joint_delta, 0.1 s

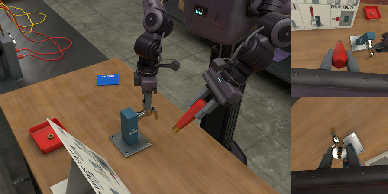R joints 122 -7 -133 84 -46 37 -137, 501 39 151, 0 0 -100, 65 76 0, 31. L joints 131 75 -123 114 -53 11 112, 537 259 267, 47 -39 -79, -42 -89 19, 30. Torso joints 742. Base. Camera 1106 616 812, -57 -55 -61, -70 71 0

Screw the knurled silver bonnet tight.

R493505508498488493537469 L500499500499500500500470 B500500500
